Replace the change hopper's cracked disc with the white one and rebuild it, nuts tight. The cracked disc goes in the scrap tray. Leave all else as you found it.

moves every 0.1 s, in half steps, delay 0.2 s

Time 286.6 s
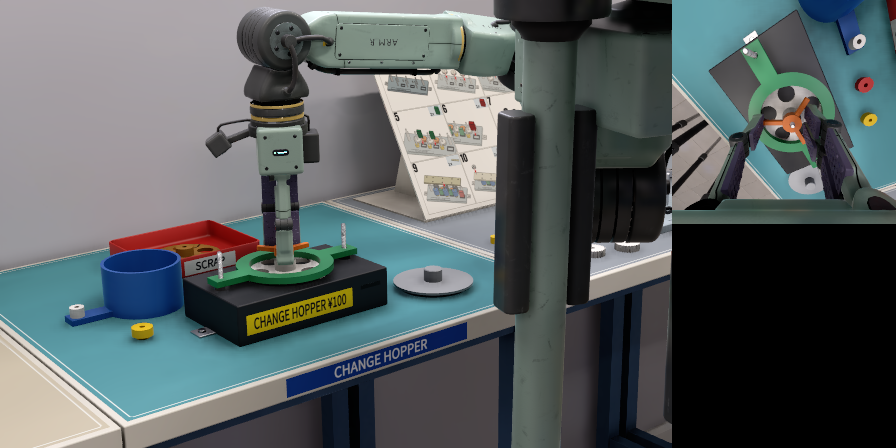C516 R481596569500600500490500599050e564547603

hold
hold
R500506500
R500510500
hold
hold
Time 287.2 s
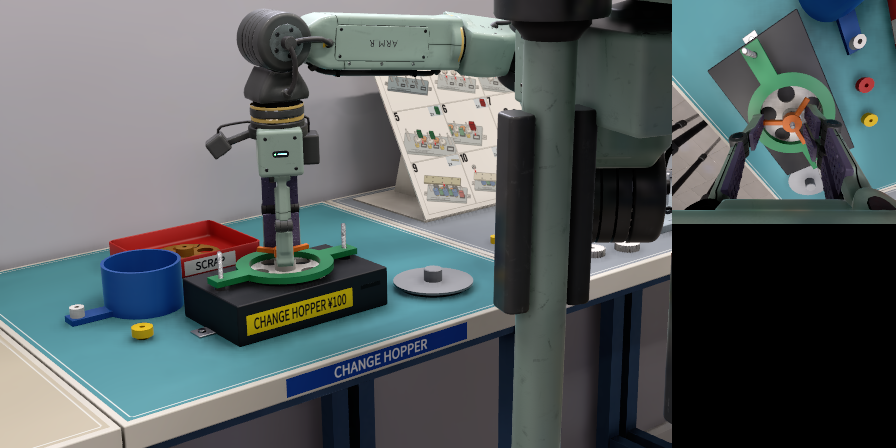C516 R481597569500600500490500599050e564547603

hold
R500500500500500500515
hold
hold
hold
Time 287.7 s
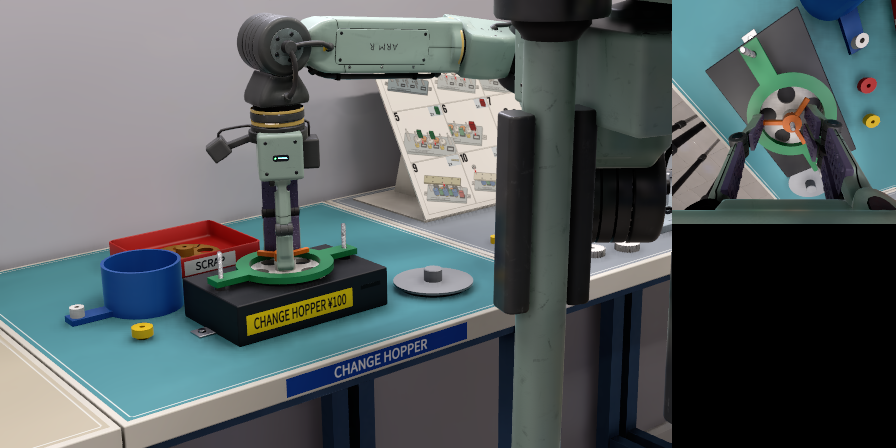C516 R481598569500600500490500599056e564548603

hold
hold
R500494500
R500486500
R497470510500498500471
R491454525500492500500
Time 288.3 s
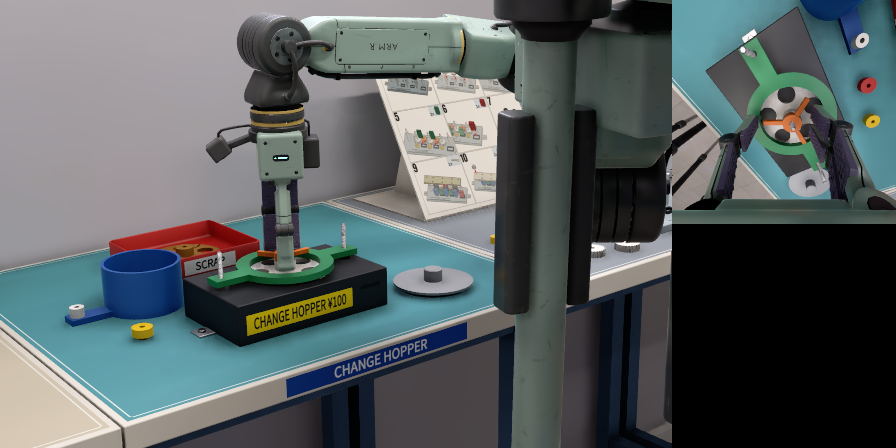C516 R481597569500600500490500599066e564547603

R479454553500488500500
R467472585500484500500
R461498604500480500500
R458524610500480500500e482498499
R463550596500480500500e481506501
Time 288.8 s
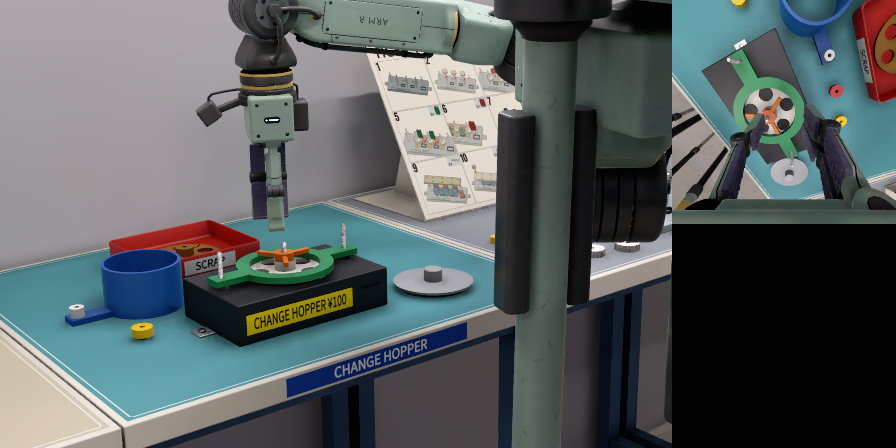C516 R475588583500600500479500598040e561546603

R475572568502482501500
R486580540502484501500
R494566519502484501500
R497540505502488501500
R500516500
